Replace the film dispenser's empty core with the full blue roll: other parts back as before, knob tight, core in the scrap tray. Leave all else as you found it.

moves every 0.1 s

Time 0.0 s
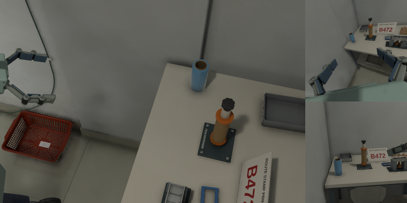C556 R426705410583549527530501405138e358656305

hold
R500497500
R500490500e500491500
R500482500e500482500
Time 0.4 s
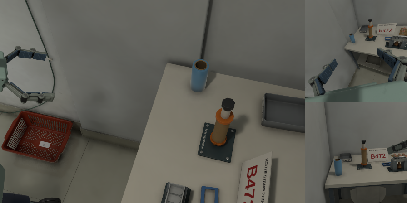C556 R426702410583549527530501405138e358655305

R500477500e500478500
R500476500e500479499
R500478500e500480500
R500483500e500480500
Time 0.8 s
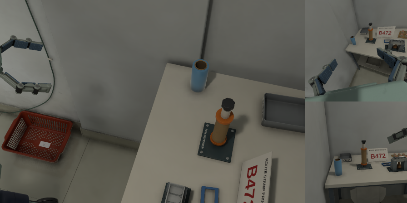C556 R426693410583549527530501405138e358646304

R500489500e500482501
hold
hold
hold
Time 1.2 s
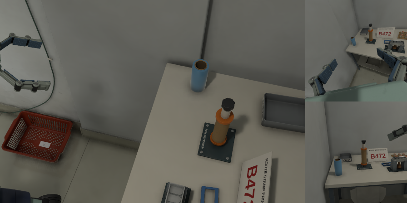C556 R426690410583549527530501405138e358641305

hold
hold
B502501500
B509506500
B519512500
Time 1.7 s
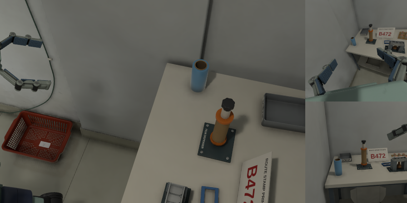C556 R427690410583548527530501405138e360641306

B529519500
B537524501
B543528501
B549531501
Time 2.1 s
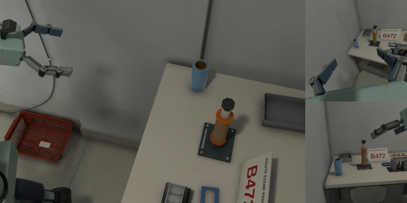C556 R442690422583548527530501405138e374641317

B552534500
B554535500
B553535501
B549532501
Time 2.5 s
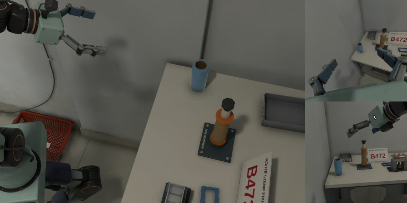C556 R463690440583549527530501405138e395641335

B546530500
B538525500
B530520501
B522514501
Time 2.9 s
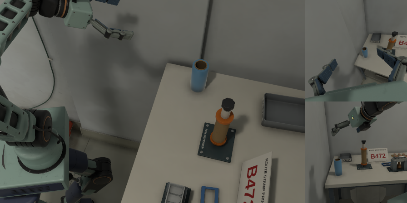C556 R479690454583549527530501405138e411641349

B513508500
hold
hold
hold
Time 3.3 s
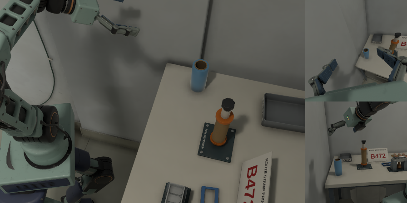C556 R482690456583549527530501405138e414641351

hold
hold
hold
hold
Re512501499
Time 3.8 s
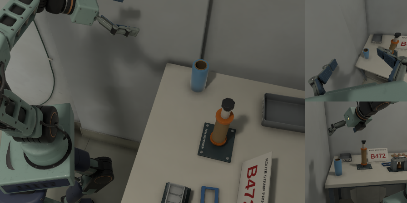C556 R482690456583549527530501405138e414641351

Re522501498
Re524501498
Re523502499
Re524503500
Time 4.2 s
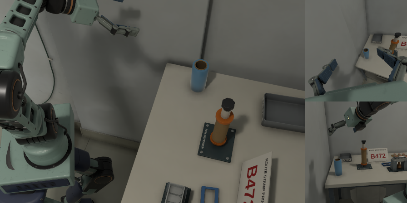C556 R482690456583549527531501405138e424642350

Re525503501
Re525503502
Re525504502
Re526505503
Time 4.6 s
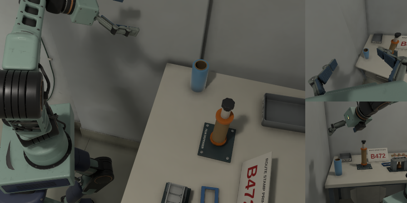C556 R482690456583549527531501405138e435644351

Re526506504
Re527507505
Re528508506
Re529509507
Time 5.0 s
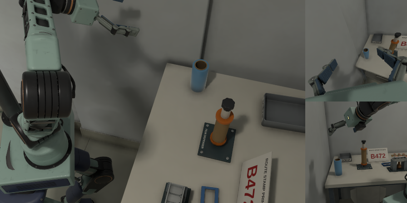C556 R482690456583549527531501405138e447647353

Re529509509
Re529510510
Re529512512
R501501499503504501460e528512515
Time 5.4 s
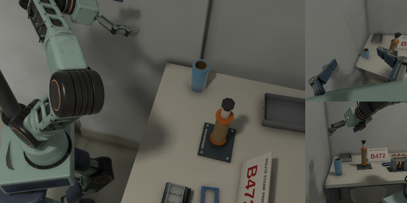C556 R482690456583549527530502405138e460652357

R506502495514515503460e511502515
R510503491524526505460e491490513
R511503487531533505460e479483512
R513504484535537504460e475483513
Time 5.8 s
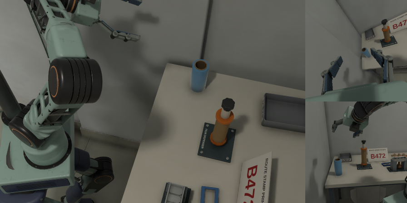C556 R486691452587548510489540409098e459649363

R515504484537538502460e475484514
R516504484537538500465e476486514
R516505484537538499500e477487514
R516505483537538497500e478489514
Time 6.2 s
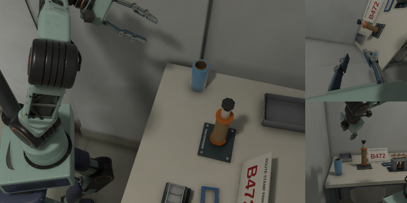C556 R494694444586549485449578464056e449643369

R517505483537539495500e478490514
R518505482536538494500e479491513
R519505482535538492500e480492513
R519505481535539491500e480493515
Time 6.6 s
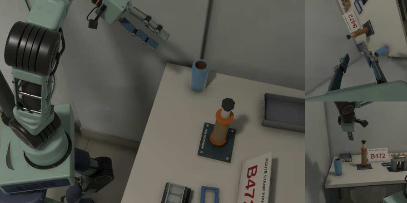C556 R502696437576555465459583538056e439638375

R520506481534539490500e479494516
R520505482532537490500e479495518
R518504484526532491500e480496519
R515504487521526493500e481497520
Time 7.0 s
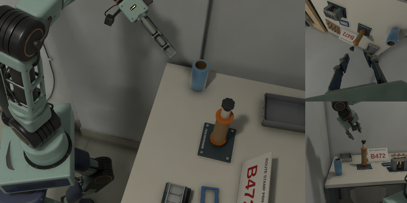C556 R509698430563562454497561579056e430636383

R514504488520526493500e496499511
R518504485523531491500e524504497
R523507482526537490500e538507490
R526508478527541490500e536508490
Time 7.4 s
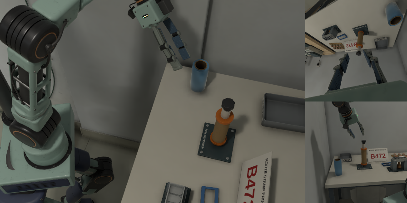C556 R518700422546574451550524583056e436637384

R526508478527544490500e531509490
R528508477527544491500
R530508477526545492500
R530507476525545493500
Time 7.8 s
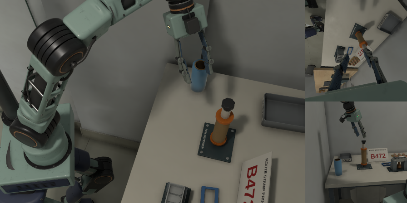C556 R531704412524589460594490534056e450642379

R531507477525546495500
R533508476525546498500
R534509475524545500500
R532507477522541502500e528520484
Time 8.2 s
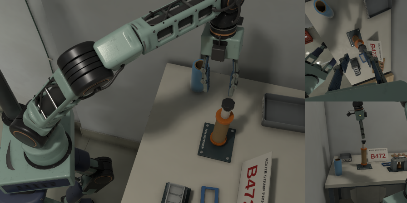C556 R546707402505599486591490461056e464650371

R527506480519535504500
R517504488512521503500
hold
R500499501
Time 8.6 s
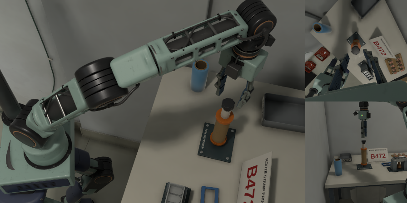C556 R552708397499600501578501437056e472656367

hold
hold
hold
hold
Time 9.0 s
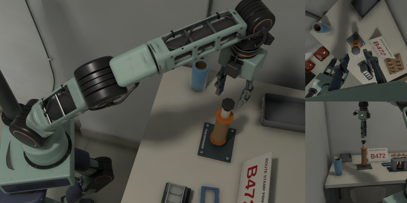C556 R552708397500600500578500438056e471656367

hold
R500512501
R501524501
R502527501
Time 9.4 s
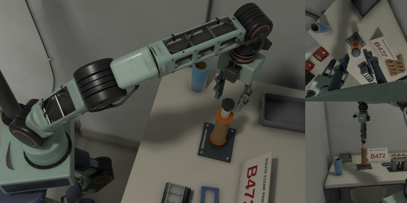C556 R552713398500600500578500438056e471656366

R501522500
R499512500
R499504500
hold
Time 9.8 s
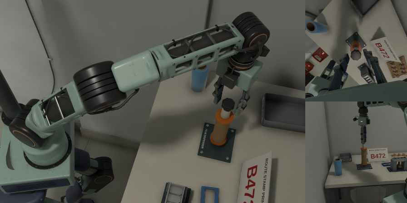C556 R552720398500600500578500438056e471657365

hold
R500500500500500500460
R500500500500500500460
R500500500500500500460
R500500500500500500460
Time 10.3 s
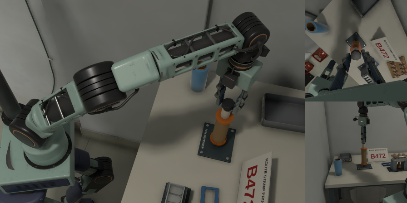C556 R552720398500600500578500438037e471656365

R500500500500500500463
hold
R501500500500495500500
R501500500500485500500
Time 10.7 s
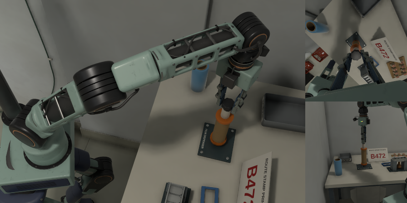C556 R552720398500600500580500440036e471657364

R501500500500471500500
R500500500500456500500
R500500500500447500500e503506492
R500500500500444500500
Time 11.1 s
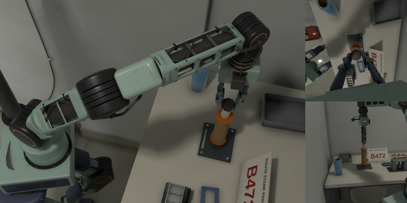C556 R552720398500600500600500496036e473659361

R500500500500445500500
R499500500501445500500
R499500500501444501500
R499500500500446501500
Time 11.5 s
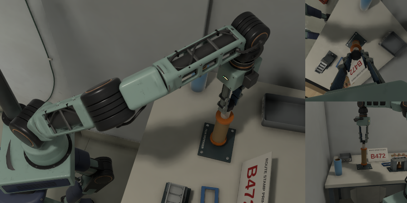C556 R553719398500600500570500571036e475663357

R499500500500445500500
R498500500500444501500
R498500499500444501500
R498500499500444501500
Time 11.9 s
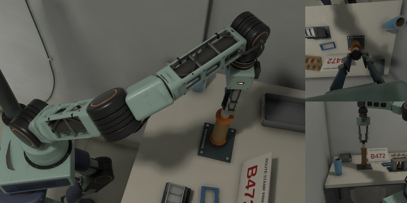C556 R553719398501600500496500600036e478668353

R498500499500444501500
R498500498500445501500
R498500498499446501500
R499500498499445501500
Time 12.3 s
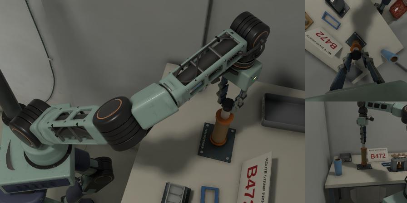C556 R552719399500600500422500563036e481672351

R499500498500445500500
R499499497500445500500e501502498
R499499497499446500500
R500499497499445500500e499497501
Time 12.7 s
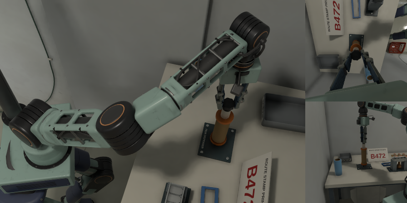C556 R552719399500600501401500484036e482675350

R500499497499445500500
R500499497499444500500e499498501
R501499498499445500500
R501500498499444499500e499497502
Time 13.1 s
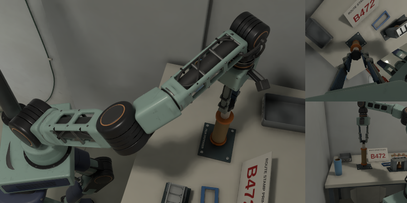C556 R552719398500600501445500416036e483675350

R501500498500445500500
R501500498500446500500
R501500499500457499500
R501500499500479499500
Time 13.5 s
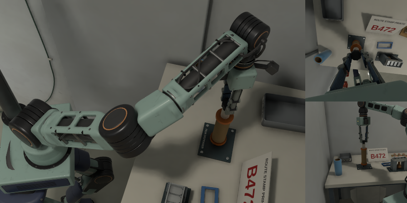C556 R552719398500600500519500402036e484677349

hold
hold
R501500499500510500510
R501500499499523500500
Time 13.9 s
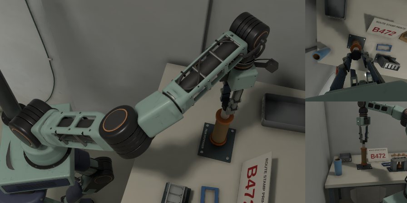C556 R552719398500600501518501402036e484677349

R501500499499538500500
R500500500500549499500
R499499501500554499500
R500500500500556500500
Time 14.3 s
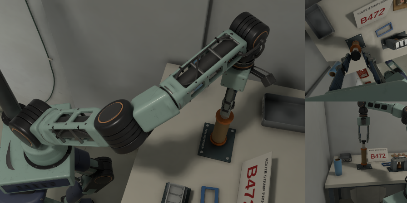C556 R552719398500600500452500412046e481672351

R500500500500555500500
R500500500500556500500
R499500500500555500500
R501500500500556500500
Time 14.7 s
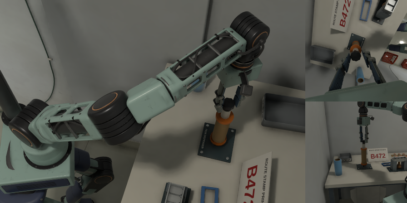C556 R552719398500600500403500477046e478668353

R500500500500554500500e491487509
R500500500500555499500
R500499500500555499500
R500500500500554500500
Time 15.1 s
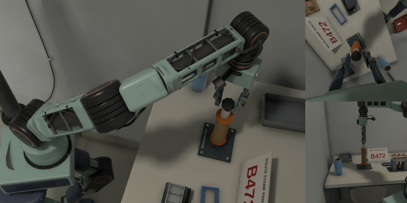C556 R552719398500600500417500556046e475662357

R500500500500556500500
R500500500500555500500
R500499499500555500500
R500500500500554500500e493491511
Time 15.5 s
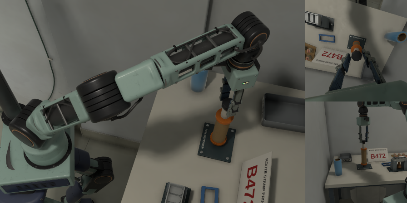C556 R552719398500600500487500599046e473659361

R500500500500555500500e496494507
R500500500500556500500e498498502
R500500500500554499500e499500499
R500500501500554499500e500500499
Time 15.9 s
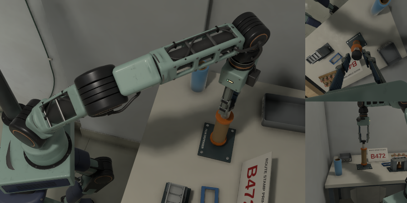C556 R552719398500600500564500577046e472657363

R500500500500556500500
R500500499500556500500e501500499
R500499501500555500500
R500500500500556500500e500501499
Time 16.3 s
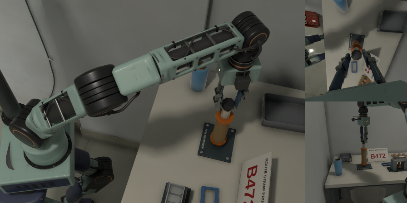C556 R552719398500600500600500503046e472657363

R500500501500555500500
R500501499500553500500
R500500500500545499500
R500500500500535500500
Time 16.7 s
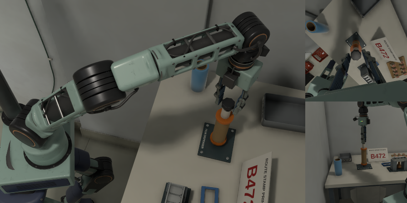C556 R552719398500600500574500433046e470656365

R500500500500532500500e495494512
R500500500500524500500e493491518
R499499500500512500500
R500499500
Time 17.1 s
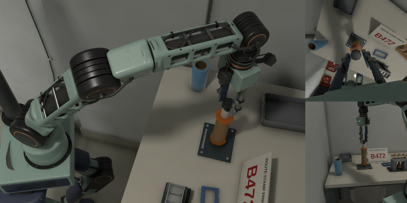C556 R552719398500600500546500411046e468653370

hold
hold
R500500500500490500460e502502494
R500500500500478500460e505507485
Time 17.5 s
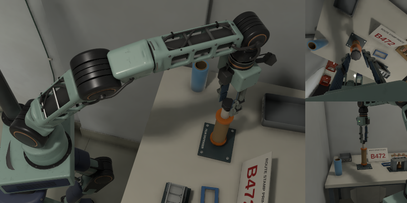C556 R552719398500600500551500414046e469654369

R500501499500463500460
R500500500500451500461
R500500500500445500500
R500500500500444500500
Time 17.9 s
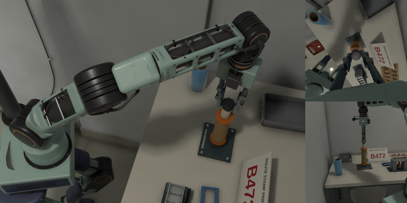C556 R552719398500600500594500465036e472657363

R500500500500445500500
R499500500500445500500
R499500500500445500500
R499500500500445500500
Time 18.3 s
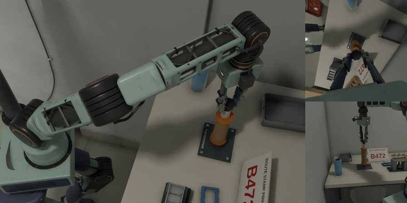C556 R552719398500600500593500537036e474661359

R498500500501445500500e504507492
R498500500501445501500
R498500500500444501500
R498500499500446501500
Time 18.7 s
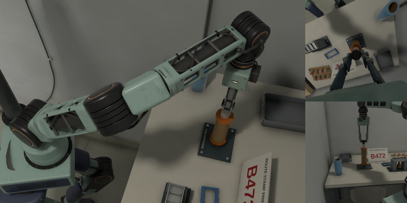C556 R553719398501600500526500597036e477665356

R497500499500445501500
R497500499500444501500
R497500498500444501500
R497500498500444501500
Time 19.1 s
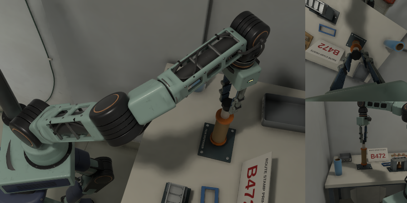C556 R553719398501600500446500584036e479670352

R498500498499444501500
R498500498499446501500
R498500497499445501500
R498500497499445500500e501502498
